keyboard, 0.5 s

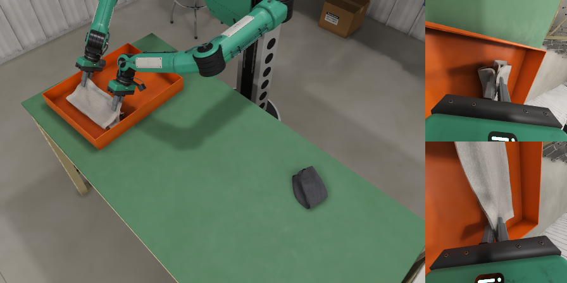R -579 1080 1156, -38 82 -42, -55 -57 -62, 9. L -415 1082 1008, -38 82 -43, -55 -57 -62, 7. Base. Camera 1145, 0 79 61, 100 0 0

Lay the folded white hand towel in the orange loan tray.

R> d35 f16 w39 k4 j3 x4 L> d34 f15 w39 k4 j3 x3
